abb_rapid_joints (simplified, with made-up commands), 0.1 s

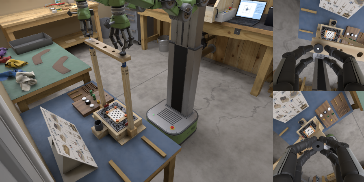R joints -7 69 32 18 73 -162 -154, 684 -119 1281, 0 0 -100, -59 -81 0, 4, tips 19 -11 145, 18 9 145, -18 11 145, -18 -13 145. L joints 1 70 42 2 63 -151 163, 678 207 1297, 0 0 -100, 18 -98 0, 28, tips 18 22 147, 18 -22 146, -18 -22 147, -18 22 147. Torso joints 832. Base. Camera 1172 916 1663, -50 -63 -60, -75 65 -6
T_ROB_R: MoveAbsJ [-7.4,69.0,31.5,17.6,72.7,-162.3,-153.9], v10, fine, tool0;
T_ROB_R: g_MoveTo 3.6;
T_ROB_R: Set_thumb [18.9,-10.5,145.2];
T_ROB_R: Set_index [18.4,9.0,145.1];
T_ROB_R: Set_middle [-18.4,10.6,145.0];
T_ROB_R: Set_ring [-18.4,-12.8,145.4];
T_ROB_L: MoveAbsJ [1.0,70.4,42.2,1.6,63.1,-151.4,162.6], v10, fine, tool0;
T_ROB_L: g_MoveTo 27.7;
T_ROB_L: Set_thumb [18.4,21.9,146.6];
T_ROB_L: Set_index [18.4,-21.8,146.4];
T_ROB_L: Set_middle [-18.4,-22.0,146.8];
T_ROB_L: Set_ring [-18.4,21.7,146.6];
Set_torso [832.0];
Set_base [0.0,0.0,0.0];

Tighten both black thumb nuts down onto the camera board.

T_ROB_R: MoveAbsJ [-7.5,68.4,32.3,17.3,72.8,-162.4,-153.7], v40, fine, tool0;
T_ROB_R: g_MoveTo 0.0;
T_ROB_R: Set_thumb [18.2,-8.2,144.1];
T_ROB_R: Set_index [18.4,5.7,143.8];
T_ROB_R: Set_middle [-18.4,7.5,143.9];
T_ROB_R: Set_ring [-18.4,-9.5,144.2];
T_ROB_L: MoveAbsJ [1.0,70.4,42.3,1.6,63.2,-151.4,162.6], v10, fine, tool0;
T_ROB_L: g_MoveTo 28.2;
T_ROB_L: Set_thumb [18.4,21.6,146.6];
T_ROB_L: Set_index [18.4,-22.4,146.5];
T_ROB_L: Set_middle [-18.4,-21.7,146.9];
T_ROB_L: Set_ring [-18.4,22.4,146.7];
Set_base [-0.1,0.1,0.0];
